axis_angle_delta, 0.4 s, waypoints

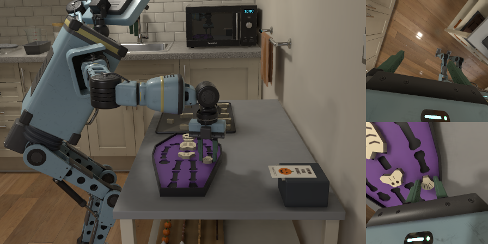R 360 -689 32, 1 1 -100, 87 -50 0, 33. L 376 441 321, 0 0 -100, 0 -100 0, 110. Base. Camera -89 -1840 555, 29 91 -31, 95 -31 -3

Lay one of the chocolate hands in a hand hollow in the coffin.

right position: 0.0 0.0 0.4; gripper: 4.8
left position: 0.0 0.0 0.0
base: 0.0 0.0 0.0
